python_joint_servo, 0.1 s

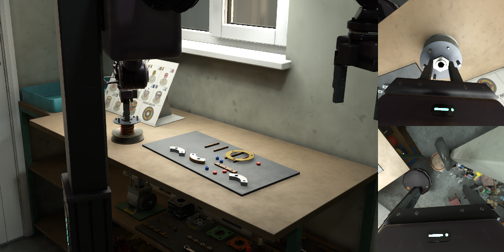R joints 147 4 125 116 31 36 148, 343 -494 1227, 0 0 -100, 0 -100 0, 110. L joints 3 7 79 80 17 -87 77, 135 633 897, 1 0 -100, 12 99 0, 38. Torso joints 940. Base. Camera -236 -1201 1466, 31 90 -31, 94 -33 0
right.servo_j([2.561, 0.073, 2.181, 2.025, 0.540, 0.631, 2.589])
right.gripper.move(0.110)
left.servo_j([0.046, 0.116, 1.386, 1.398, 0.295, -1.516, 1.336])
left.gripper.move(0.038)
torso.move(0.940)
base.move(0.000, 0.000, 0.000)

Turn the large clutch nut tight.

left.servo_j([0.029, 0.115, 1.414, 1.401, 0.074, -1.520, 1.051])
left.gripper.move(0.028)
